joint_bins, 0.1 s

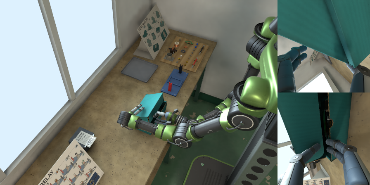R joints -54 -4 88 -103 -57 -78, 512 57 907, 84 -2 -54, -54 2 -84, 14, tips 0 -17 146, 12 14 146, -12 14 146. L joints 2 28 61 31 -74 -121, 650 61 907, -8 -90 -42, 53 32 -79, 88, tips 0 53 145, 12 -52 147, -12 -52 147. Torso joints 677. Base. Camera 177 979 2243, 30 -60 -75, -90 -44 0

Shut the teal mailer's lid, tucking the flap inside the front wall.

129 129 125 127 129 131 31 128 128 128 128 128 128 128 128 128 128 127 129 129 130 126 180 128 128 128 128 128 128 128 128 128 128 128 128 128
